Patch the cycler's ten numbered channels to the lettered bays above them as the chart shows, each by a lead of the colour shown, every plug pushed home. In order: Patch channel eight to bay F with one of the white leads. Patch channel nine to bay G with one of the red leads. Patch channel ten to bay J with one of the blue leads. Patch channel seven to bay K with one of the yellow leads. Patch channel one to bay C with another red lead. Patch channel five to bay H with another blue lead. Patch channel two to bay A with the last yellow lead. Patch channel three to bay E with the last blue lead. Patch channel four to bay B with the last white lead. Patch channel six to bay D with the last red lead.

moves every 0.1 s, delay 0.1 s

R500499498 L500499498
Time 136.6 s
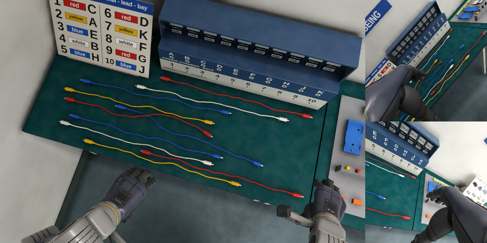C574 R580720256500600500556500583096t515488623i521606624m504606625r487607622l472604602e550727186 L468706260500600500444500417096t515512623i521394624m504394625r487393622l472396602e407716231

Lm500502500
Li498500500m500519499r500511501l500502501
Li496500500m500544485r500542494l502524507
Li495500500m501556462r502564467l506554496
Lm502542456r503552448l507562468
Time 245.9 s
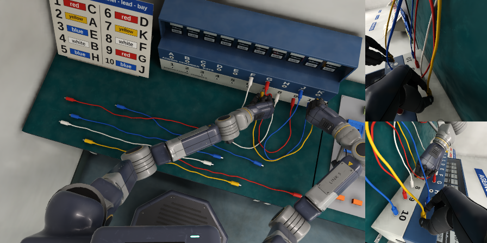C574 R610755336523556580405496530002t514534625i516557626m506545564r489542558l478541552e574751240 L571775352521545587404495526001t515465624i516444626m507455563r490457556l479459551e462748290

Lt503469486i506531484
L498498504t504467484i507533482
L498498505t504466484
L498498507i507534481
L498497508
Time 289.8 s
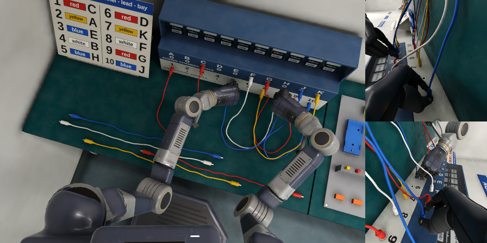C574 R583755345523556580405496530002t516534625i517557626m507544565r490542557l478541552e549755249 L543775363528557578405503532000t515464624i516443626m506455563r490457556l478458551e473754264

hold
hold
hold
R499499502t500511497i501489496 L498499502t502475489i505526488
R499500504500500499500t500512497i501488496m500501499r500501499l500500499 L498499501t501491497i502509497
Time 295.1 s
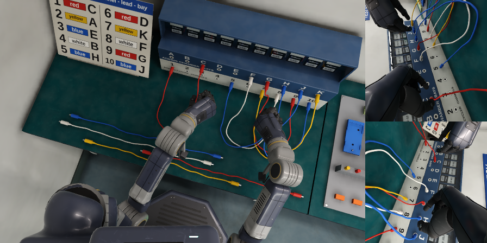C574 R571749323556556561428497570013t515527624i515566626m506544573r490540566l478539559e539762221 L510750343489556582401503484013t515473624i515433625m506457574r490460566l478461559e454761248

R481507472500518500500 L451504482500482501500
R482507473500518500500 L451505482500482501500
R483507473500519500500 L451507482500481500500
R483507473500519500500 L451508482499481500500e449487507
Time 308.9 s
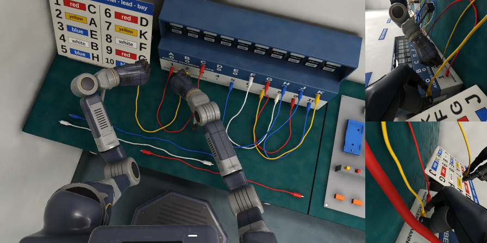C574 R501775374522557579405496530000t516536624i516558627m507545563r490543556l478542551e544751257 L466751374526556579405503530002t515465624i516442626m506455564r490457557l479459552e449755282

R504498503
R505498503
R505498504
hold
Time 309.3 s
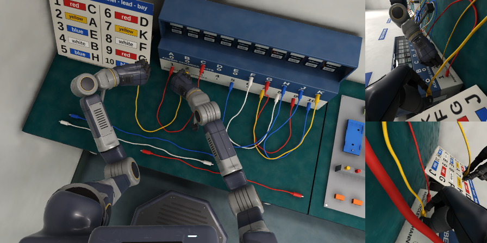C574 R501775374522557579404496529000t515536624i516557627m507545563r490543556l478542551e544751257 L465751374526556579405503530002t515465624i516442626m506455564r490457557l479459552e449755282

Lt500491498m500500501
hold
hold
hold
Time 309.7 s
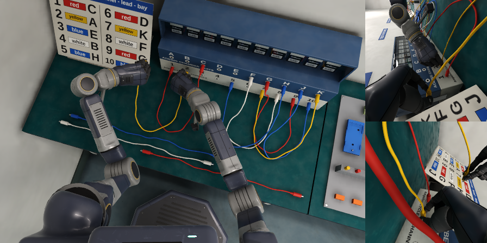C574 R501775375522557579404497529000t515536624i516557627m507545563r490543556l478542551e544751257 L465751374526556579405503530002t514465624i516442626m506455564r490457557l479459552e449755282

hold
R505498505t502533484i506466482
R506498506t502534483i507465481
R507497507
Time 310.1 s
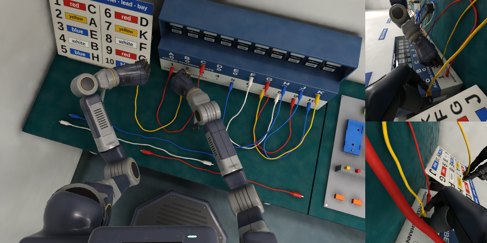C574 R501775375522558579404497529000t515537624i516557627m507545563r490543556l478542551e544751257 L465750374526556579405503530002t514465624i516442626m506455565r490457557l479459552e449755282

R507497508
R508497508
R507498507
R507497506
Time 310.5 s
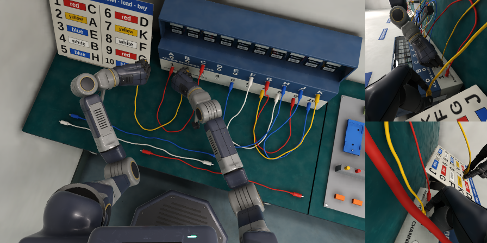C574 R502775376522558579404497529000t515537624i516558627m507545563r490543556l478542551e544751258 L465751374526556579405503530002t514465624i516442626m506455565r490457557l479459552e449755282

hold
R506497504501501500500
R504498502
hold
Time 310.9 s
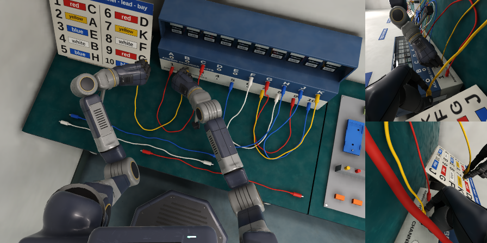C574 R502775376522558579404497529000t515537624i516558627m507545563r490543556l478542551e544751258 L465751374526556579405503530002t514465624i516442626m506455565r490457557l479459552e449755282

hold
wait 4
R503498501t502524490i505473488
R501499500t500507498i501492498
R500498499t500499500i500501500
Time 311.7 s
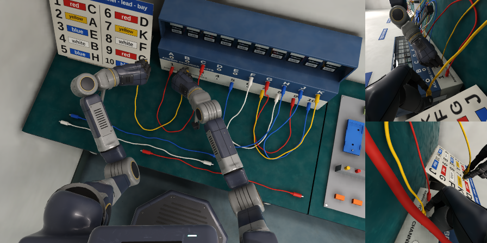C574 R502775376522558579404496529000t514537624i516558627m507545563r490543556l478542551e544751258 L465751374526556579405503530002t514465624i516442626m506455565r490457557l479459552e449755282

R500497497t500498500i500502500
R499495495t500497500i500503500
R498490491t500496499i499504499m500500501
R497482486t501492500i499508499m500501504r500498504l500500503
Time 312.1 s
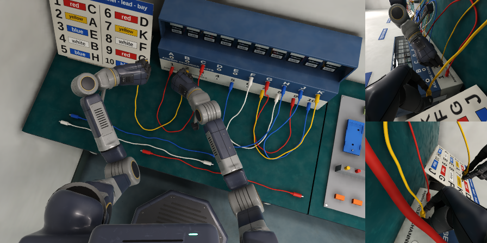C574 R501774375522557579405496530003t514534625i516560627m507545563r490543556l478542551e544751257 L466751374526556578405503530002t514465624i516442626m506455565r490457557l479459552e449755282

R497473484t501494500i499506499m500499507r500499504l501498505
R498462486m500499504r500497504l500499503 L502499499
R502456486501501500500m500498506r500499505l501498505 L503500499
R515460481501505500500i500499500r500499505l500499504 L508501500
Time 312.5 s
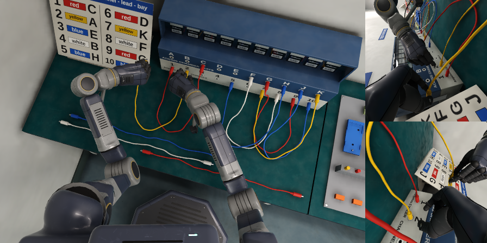C574 R500763369522557579405496530013t515527624i515567626m507544569r490541560l479540555e544753255 L466751374526556579405503530002t514465624i516442626m506455565r490457557l479459552e449755282

R527470474500508500500r500501503 L515502500
R534481471500510500500m500500502r500500502 L520502500500501500500
R536490471500511499500m499500502l500500501 L522502500
R533496476500511499500r500500501 L526504500
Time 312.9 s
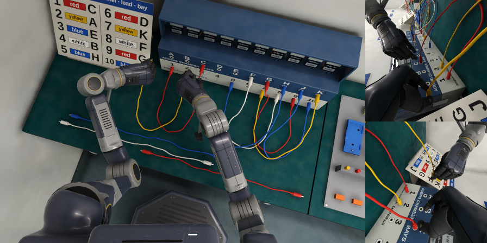C574 R510749359530556577408496539013t515527624i515567626m507543572r490540565l478539559e545756249 L471752375527556578405503530002t514465624i516442626m506455565r490457557l479459552e450756281

R526498481500510500500 L528505500
R518499488500508500500 L527505501
R510500494500505500500 L524504503
R504500497 L515502502
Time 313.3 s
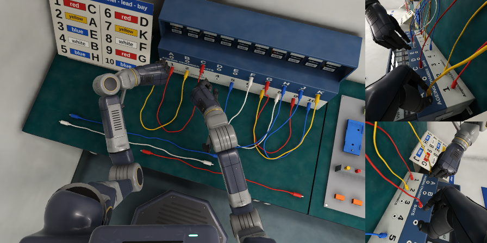C574 R521748350541556572415496552013t515527624i515566626m506543574r490540566l478539559e545759240 L483754375527556578405503530002t514465624i516442626m506455565r490457557l479459552e452756278

R501499498500501500500
hold
hold
hold
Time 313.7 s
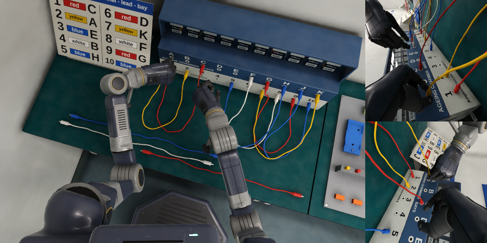C574 R522748350543556571416496554013t515527624i515566626m506543574r490540566l478539559e544759239 L487755376527556578405503531002t514465624i516442626m506455565r490457557l479459552e453756278

Lt502490497
hold
hold
L500501501t502489496i502511497
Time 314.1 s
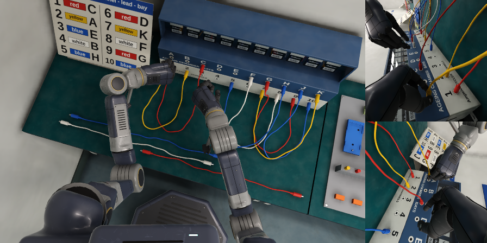C574 R522748350543556571416496554013t515527624i515566626m506543574r490540566l478539559e544759239 L487755376527556578405503531001t514465624i516442626m506455565r490457557l479459552e453756278

L501502503t502488496i502512496m500500499
L501501503r500500499l500499499
L501500503i502513496m500500498
L501499502t501488496
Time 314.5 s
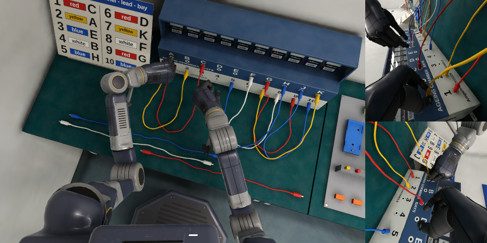C574 R522748350543556571416496554013t515527624i515566626m506543574r490540566l478539559e544759240 L487755377527556578405503531001t515464624i516442626m506455564r490458557l479458551e453756279

L501499501
L501499502
L501498502499500500500
L501498502t501486495i502513495r499499499
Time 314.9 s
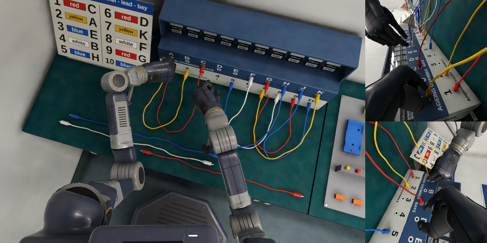C574 R522748349543556571416496554013t515527624i515566626m506543574r490540566l478539559e544759240 L487755378527556578405503531000t515464624i516443626m506455563r490458556l478458551e453756280

R500500500 L501499502t501484494i502516494
L501499502t501482493i503518493
Lt502480493i504521492
Lt502478491i504523490
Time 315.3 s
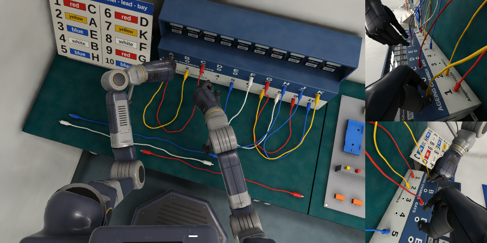C574 R522748350543556571416496554013t515527624i515566626m506543574r490540566l478539559e544759240 L487755378527557577405504531000t515464624i516442626m506455563r489457556l478458551e453755281

Lt502477490i503524489
Lt502477491
Li501525489
hold
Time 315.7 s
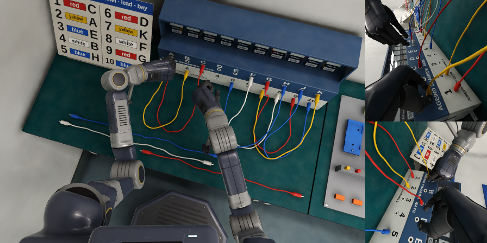C574 R522748350543556571416496554013t515527624i515566626m506543574r490540566l478539559e544759240 L487755379527557578405504531000t514463624i517442626m506455563r489457556l478458551e453755281

hold
Lt504474489i504528487
Lt504472487i504531485
hold
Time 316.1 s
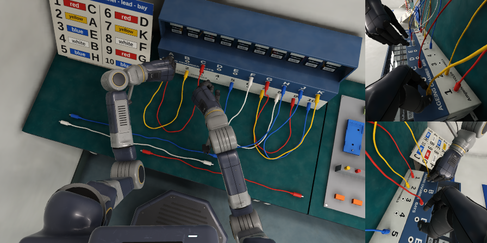C574 R522748350543556571416496554013t515527624i515566626m506543574r490540566l478539559e544759240 L487755379527557577405504531000t514463624i516442626m506455563r489457556l478458551e453755281

hold
L500499501i506531485
hold
hold
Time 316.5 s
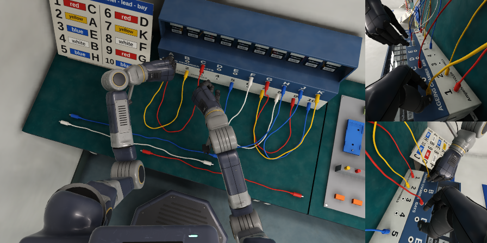C574 R522748350543556571416496554013t515527624i515566626m506543574r490540566l478539559e544759240 L487755379527557577405504531000t515463624i516442626m506455563r489457556l478458551e453755281

L500499502t505469485i507534482
L500499503t505468484i507535482
L499499504
L499498506
L500498508
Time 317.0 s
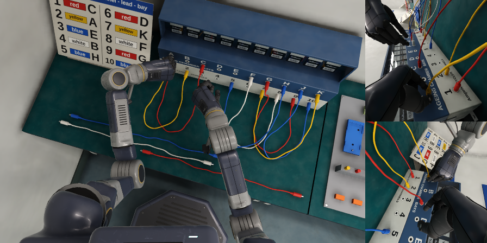C574 R522748349543556571416496554013t515527624i515566626m506543574r490540566l478539559e544759240 L487755379527557577405504531000t515462623i516442627m506455563r489457556l478458551e453755282

L500498509
L499498510
L499498510t503470485i507536481
R500500500 L499498509
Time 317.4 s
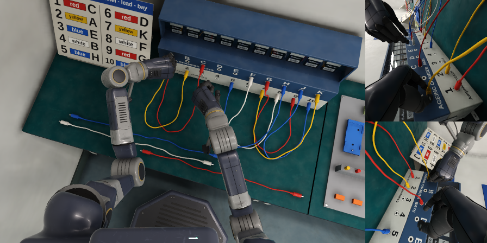C574 R522748349543556571416496554013t515527624i515566626m506543574r490540566l478539559e544759240 L488755381528558577405504532000t516462623i516441627m506455563r489457556l478458551e454754283

hold
L499498506
L499499504
L499499503
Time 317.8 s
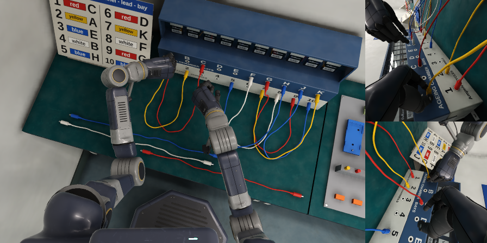C574 R522748349543556571416496554013t515527624i515566626m506543574r490540566l478539559e544759240 L488755381528558577405504532000t516462623i516441627m506455563r489457556l478458551e454754284

hold
hold
L499499502t502477490i505529487
L500499500t500492497i501510497
L500498499t500501500i500499500
